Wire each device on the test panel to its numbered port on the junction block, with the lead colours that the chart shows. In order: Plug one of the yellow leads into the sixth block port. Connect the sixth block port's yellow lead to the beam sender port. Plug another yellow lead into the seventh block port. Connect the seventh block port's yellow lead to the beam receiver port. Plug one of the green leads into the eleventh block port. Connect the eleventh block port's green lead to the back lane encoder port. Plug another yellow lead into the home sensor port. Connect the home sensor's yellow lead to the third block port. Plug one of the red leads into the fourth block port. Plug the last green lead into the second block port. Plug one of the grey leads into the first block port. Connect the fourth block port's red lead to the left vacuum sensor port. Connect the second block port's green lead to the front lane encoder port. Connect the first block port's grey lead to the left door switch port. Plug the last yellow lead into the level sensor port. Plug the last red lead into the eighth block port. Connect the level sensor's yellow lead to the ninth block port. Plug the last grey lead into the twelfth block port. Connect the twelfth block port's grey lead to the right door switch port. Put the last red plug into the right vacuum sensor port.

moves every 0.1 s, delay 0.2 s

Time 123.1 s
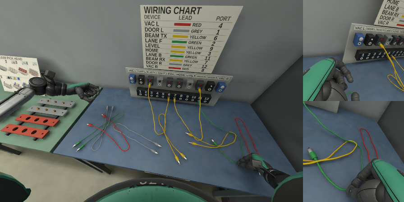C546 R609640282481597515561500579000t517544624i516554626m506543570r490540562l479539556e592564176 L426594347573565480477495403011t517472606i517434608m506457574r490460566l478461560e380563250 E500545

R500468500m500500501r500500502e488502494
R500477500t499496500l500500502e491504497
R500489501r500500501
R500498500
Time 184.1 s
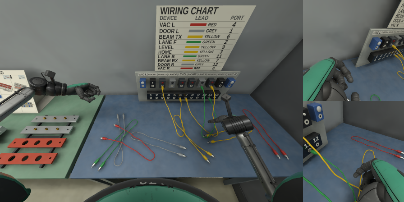C546 R586614326484585551598508518039t515512624i515586625m506544574r490540566l478539560e587599217 L426595347573565480477495403011t517472606i517434608m506457574r490460566l478461560e380563250 E500545

Rt500508500i500488500
R503500500499498500500t500508500i500487500
R512503501497490499500i500491500
R522506503495481498500t500508498i501491498m500500499r500500499l501500499e527482490
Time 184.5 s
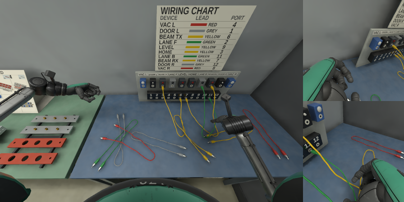C546 R586614326484585551598508518019t515524624i515571626m506544574r490540566l478539560e588598217 L426595347573565480477495403011t517472606i517434608m506457574r490460566l478461560e380563250 E500545

R527508504495476497500t500501500i500497500m500500501r500501500l501500500e533476489
R528508504496475497500t500500499i500498500m500500501
R528507504496475496500t501511497i502488496m500500499r500500499l500500499
R528506504496475496500t500500501i499500500m500499500r500499500l500500501
